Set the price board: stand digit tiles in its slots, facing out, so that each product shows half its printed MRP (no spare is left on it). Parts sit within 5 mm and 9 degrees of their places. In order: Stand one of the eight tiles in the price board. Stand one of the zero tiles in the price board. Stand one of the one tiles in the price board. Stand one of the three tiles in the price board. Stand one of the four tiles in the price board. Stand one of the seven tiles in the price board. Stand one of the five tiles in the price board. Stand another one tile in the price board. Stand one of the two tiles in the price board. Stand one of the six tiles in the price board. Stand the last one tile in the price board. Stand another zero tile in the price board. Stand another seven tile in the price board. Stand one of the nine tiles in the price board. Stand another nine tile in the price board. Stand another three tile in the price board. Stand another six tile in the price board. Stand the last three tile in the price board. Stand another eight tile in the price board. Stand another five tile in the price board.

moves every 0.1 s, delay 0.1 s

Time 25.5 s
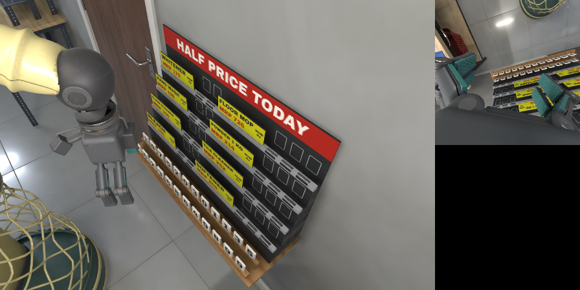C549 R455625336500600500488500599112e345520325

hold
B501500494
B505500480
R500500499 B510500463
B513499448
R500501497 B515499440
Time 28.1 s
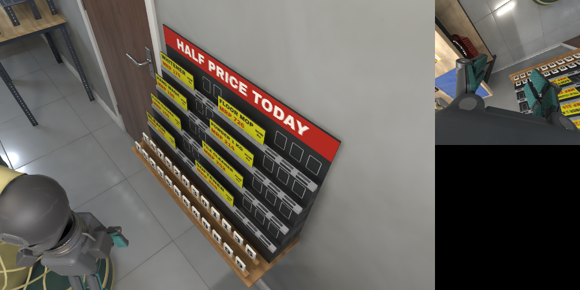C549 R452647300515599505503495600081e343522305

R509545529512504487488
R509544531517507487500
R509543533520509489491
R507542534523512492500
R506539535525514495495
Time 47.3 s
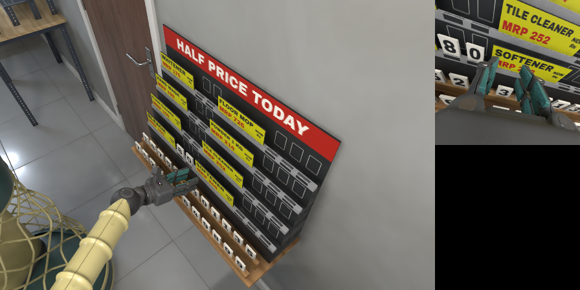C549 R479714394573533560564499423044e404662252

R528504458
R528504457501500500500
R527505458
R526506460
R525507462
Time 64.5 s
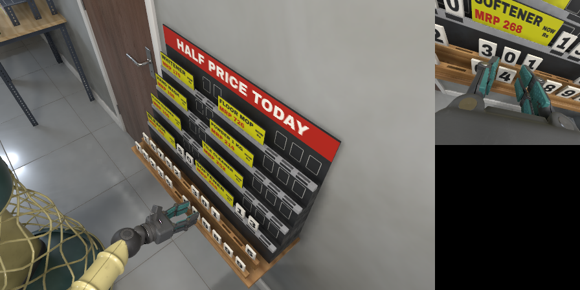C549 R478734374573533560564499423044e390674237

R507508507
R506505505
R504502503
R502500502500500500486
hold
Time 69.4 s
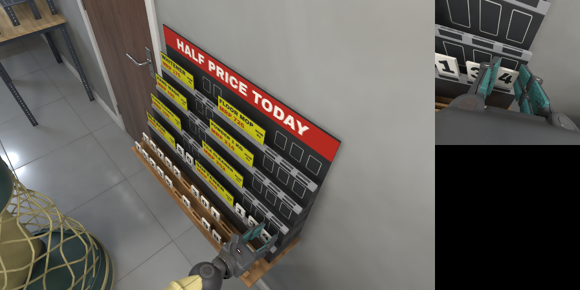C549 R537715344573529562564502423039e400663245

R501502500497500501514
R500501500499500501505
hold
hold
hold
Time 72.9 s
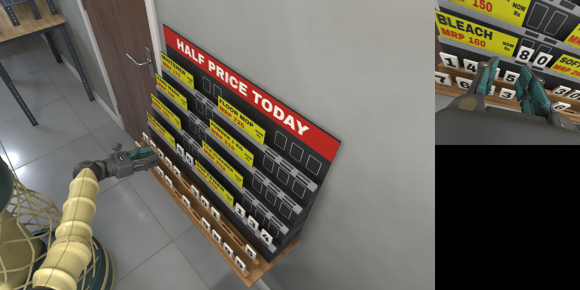C549 R437718428573533560564500423044e418662283

R457503544e508519553
R463506538e503522548
R470510530
R480517520
R489522512
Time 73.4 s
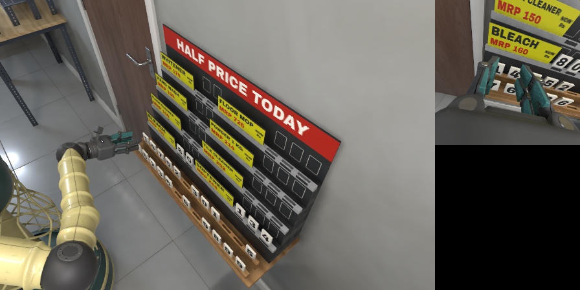C549 R416721450573533560564500423044e421673309

R495523505
R498519501
R500513500
R500506500
R500502500
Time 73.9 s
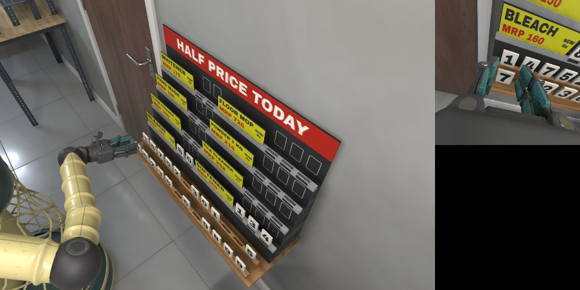C549 R413732453573533560564500423044e419681314

hold
hold
R502503501
R504506503
R506509505
R507510506
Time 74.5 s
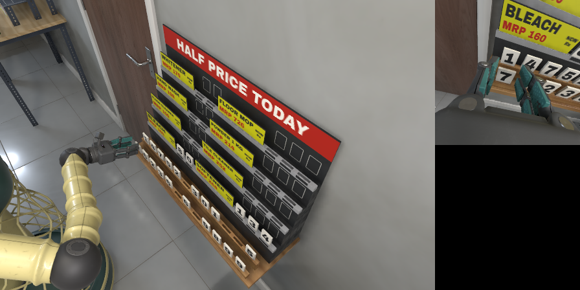C549 R413733453573533560564500423044e418682314

R506508506
R506505505
R504502504
R502500502500500500486
hold
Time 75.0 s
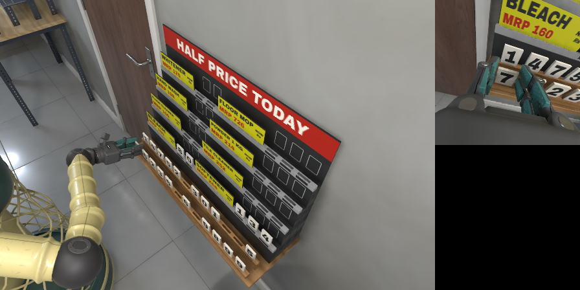C549 R417737456573533560564500423044e418684316

R500500500
hold
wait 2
R500499500
R500494500
R500487500
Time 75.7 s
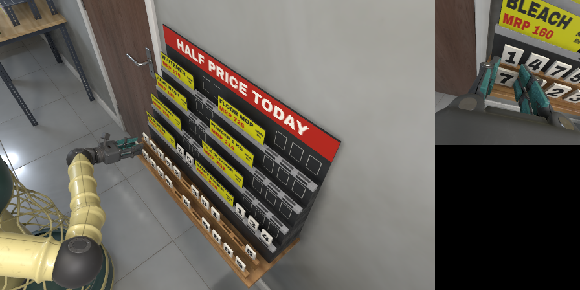C549 R417737456573533560564500423039e418684316

R500477500
R500469500e507478499
R501464500
R503461499
R511462493501500499500
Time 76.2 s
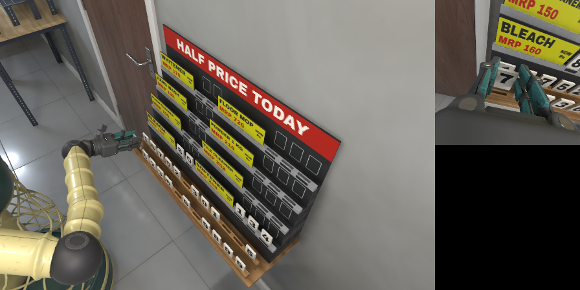C549 R417724456573533560564500423039e421675315

R521466487503500498500
R534470480504500498500
R543473474505500497500
R548474471506500497500e496479454
R549475471506500496500e494482456
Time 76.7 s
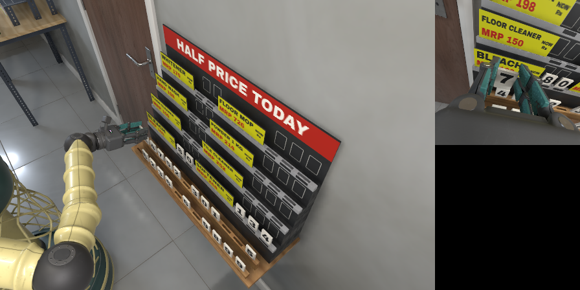C549 R431706448574528561564502423039e422663301

R548476472505500497500
R546477474505500497500
R543480479504500497500
R540485485503500498500
R534491496
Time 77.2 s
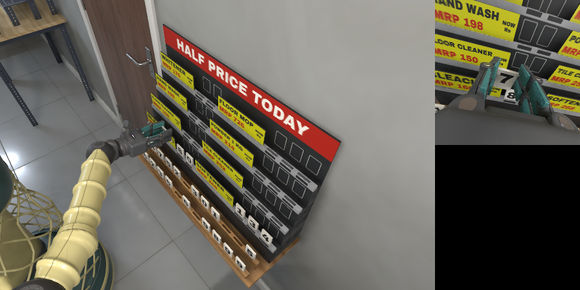C549 R456693434575518564564506423039e418656281

R528496505
R521499511
R515501510
R508501507
R503500504
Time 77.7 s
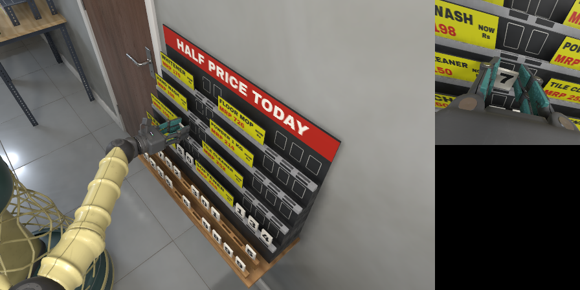C549 R470691436575517564564506423039e419654283

R501500502
hold
R500500500
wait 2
R500501500
R500502500
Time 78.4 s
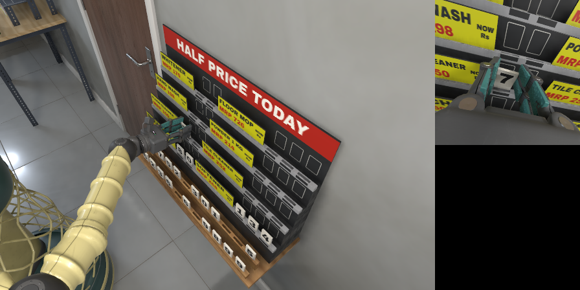C549 R471691437575517564564506423039e419655284

R499503499
R499503498
R499502498499500501500
R501502500497500503500
R502503502495500504500
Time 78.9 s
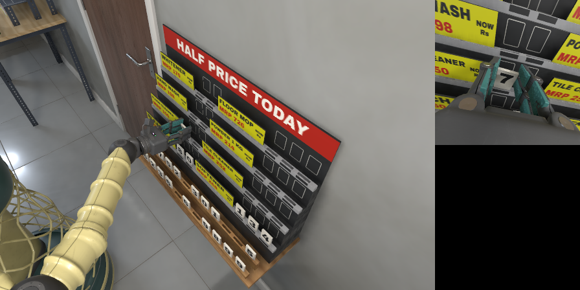C549 R471693436575518564564506423039e419655284

R502503502493500504500
R502504503492500504500
R502504503492500504500
R502504503493500503500
R501504501496500502500e502481509
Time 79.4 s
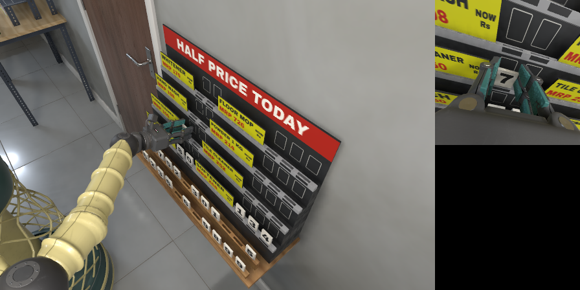C549 R472694438573530561564501423039e421643289

R501503500498500501515e501489505
R500502500499500500505e500498501
R500500500e500501500
hold
hold
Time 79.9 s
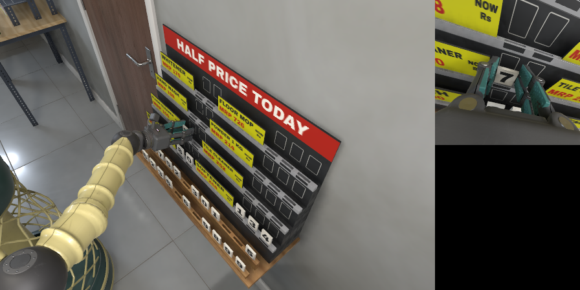C549 R473696438572534560564500423044e421639291

hold
hold
R495498496
R490496492
R486494486
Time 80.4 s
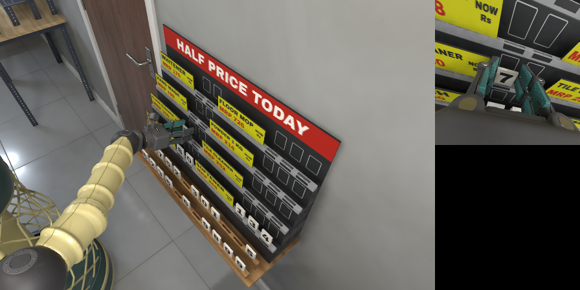C549 R472695438572534560564500423044e421639290

R486495480
R494499471
R505503463
R517508456
R526512451
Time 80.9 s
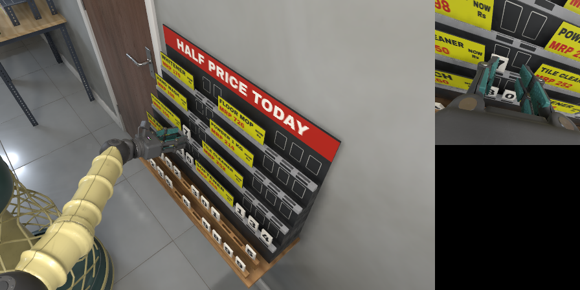C549 R468694425573534560564499423044e418638277

R530514447
R532514445
R533515445e480507462
R533515445e480507465
R533515445
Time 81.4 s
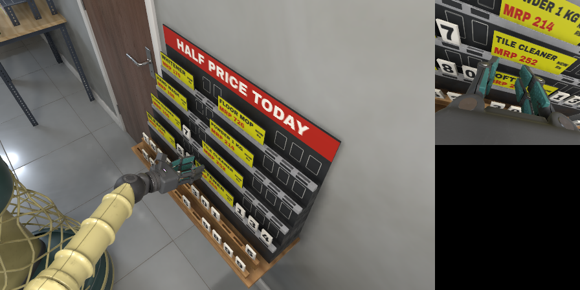C549 R484701396572534560564499423044e408642255

R533515445
R533513445
R532515446
R532515445
R532514446
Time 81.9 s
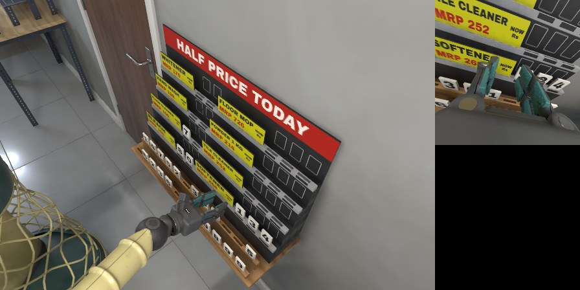C549 R502710367572534560564499423044e398647240

R531515449
R528516453
R523517462
R518518470
R512518483
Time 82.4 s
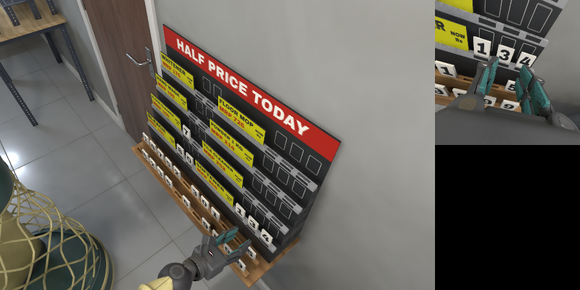C549 R518718340572534560564499423044e392656234

R506516492
R502512499
R501506500
hold
hold
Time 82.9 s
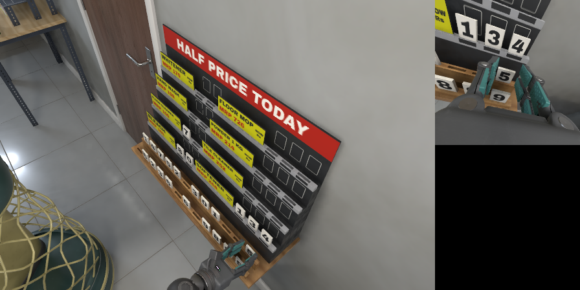C549 R522726335572535560564499423044e391664234

hold
hold
R501503502
R503506504501500500500
R506509506
R508510506
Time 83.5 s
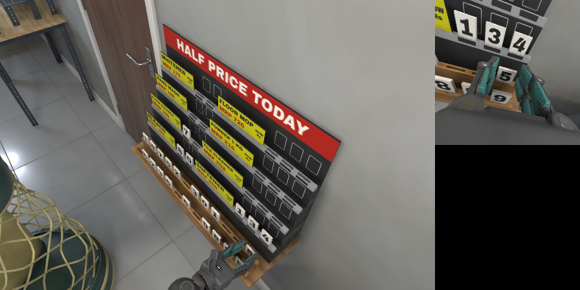C549 R523728336572534560564500423044e391666235

R507508506
R505505506
R504502503
R502500502500500500486
R501500501
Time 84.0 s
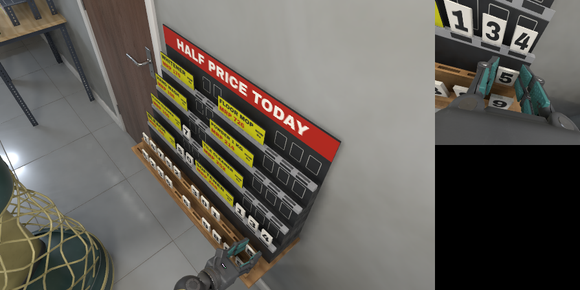C549 R526731339572534560564500423044e393669239

hold
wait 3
R500499500
R500494500
R500486500
R499476500
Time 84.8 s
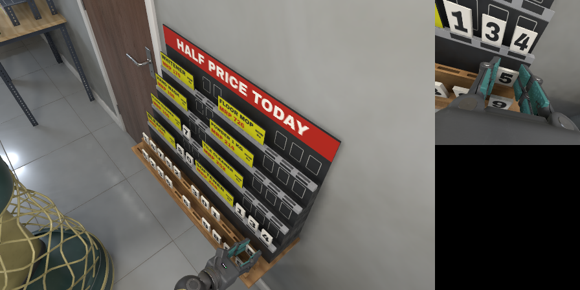C549 R526730339572534560564500423039e394669239

R499469500499500500500
R498465500
R496464502500500500500
R491468511
R484473522501500500500
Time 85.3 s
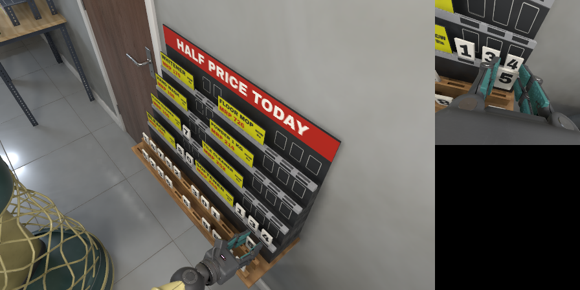C549 R525714339573534560564499423039e394654236

R477480535501500499500e503483503
R472484544502500499500e505491505
R468487550503500498500e506501507
R466491551504500498500
R466486552504499498500
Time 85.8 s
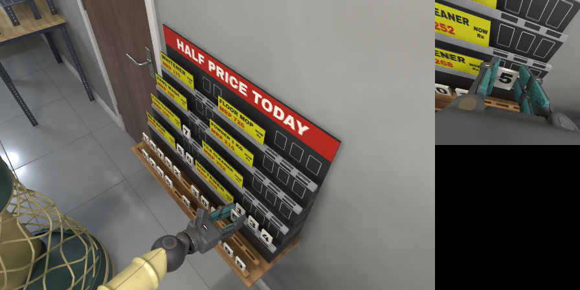C549 R512704358574531560563500423039e396646238

R465489553504499498500
R465489553504500497500
R466489553504500497500
R466489553504500498500
R465489552504500498500
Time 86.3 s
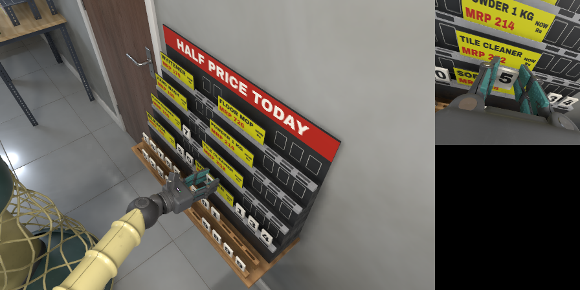C549 R493697386575523563564503423039e402652246

R467489551503500498500
R470490548503500498500
R476492544e517504532
R484494539
R497496533
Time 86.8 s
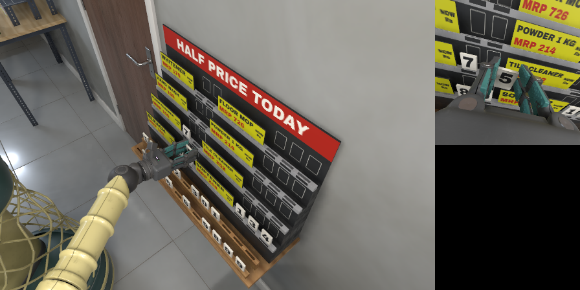C549 R477691412575517563563506423039e410658261

R507499526501500500500
R512501518
R512502512
R508501508
R504501504
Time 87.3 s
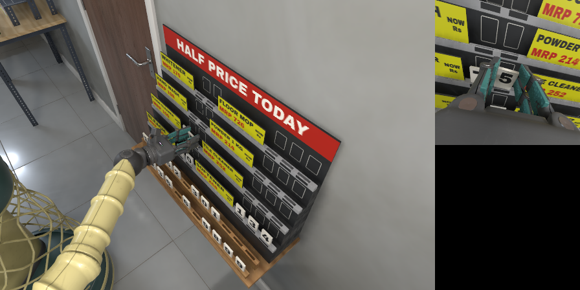C549 R479691425575517564563507423039e415659273

R502500501
hold
hold
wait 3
R500502500
R500504499500499500500
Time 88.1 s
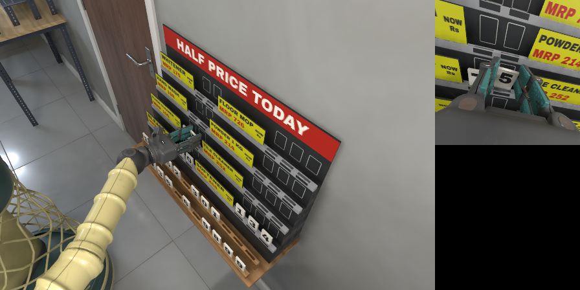C549 R480691426575517564563507423039e416659274

R499504498
R499503498
R500503499498500502500
R502503501495500503500
R502503502493500504500
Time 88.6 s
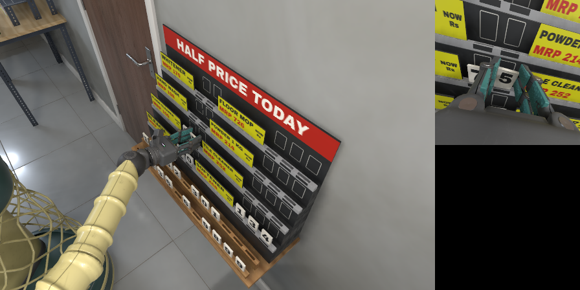C549 R480693425575518564564506424039e415659274

R501503503492500504500
R502504503492500504500
R501504503493500504500
R501503502495500503500
R501503501497500502515
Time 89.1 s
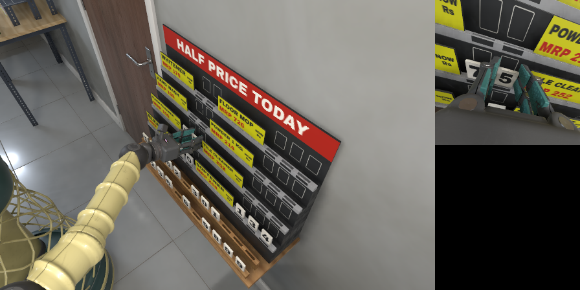C549 R481695427573531561564501423039e418645279

R500502501498500501505
hold
R500499500500500500500
hold
hold
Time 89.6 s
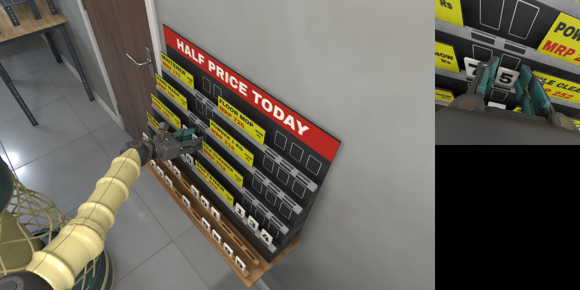C549 R482696427572534560564500423044e419641281

hold
R495498497
R490497492
R486495486
R484496481
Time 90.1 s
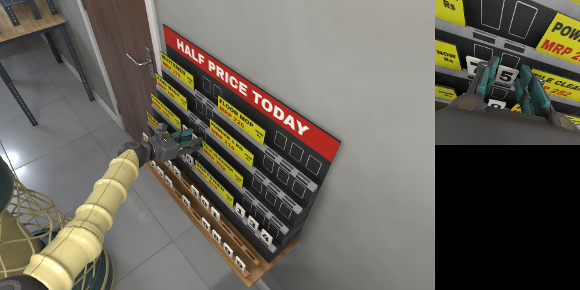C549 R480695425572534560564500423044e418641278

R490501473
R498508466
R508515460e486507468
R514520457
R517521456
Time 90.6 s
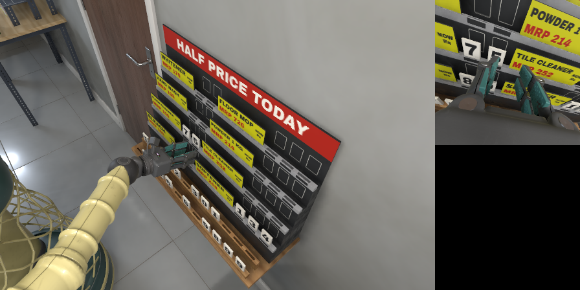C549 R477698410572534560564500423044e412642264

R518522456
R519523455
R518523456
R517522458
R517523460
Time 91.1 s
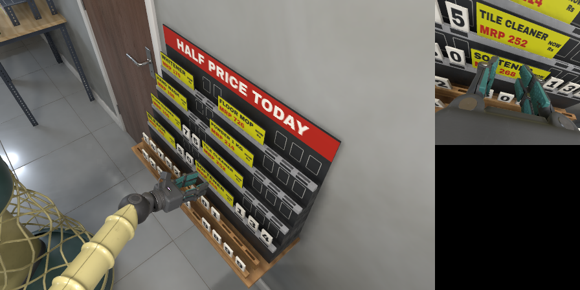C549 R487710386572534560564500423044e403651247

R515524466
R511524475
R507522485500501499500
R504518494
R502512498
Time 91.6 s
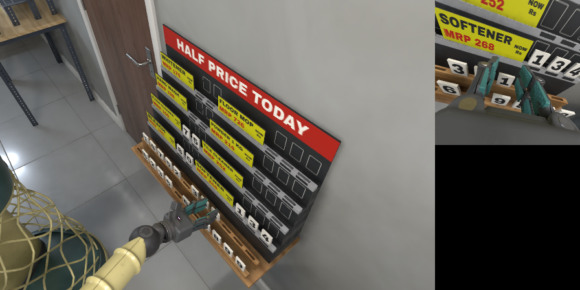C549 R494722370572534560564499423044e395661239

R501505500
R500501501
hold
hold
hold
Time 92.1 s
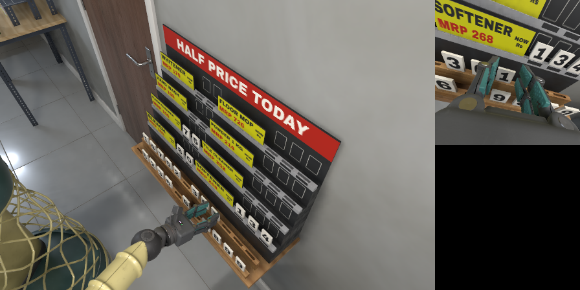C549 R494726369573533560564499423044e395665239

R501503502
R503506503
R506509505
R508510506
R507509507
R505505505
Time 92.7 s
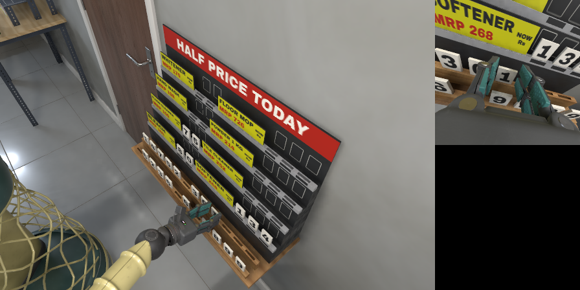C549 R497729371573533560564499423044e396668242

R503502504
hold
R501500501
R500500500500500500486
hold
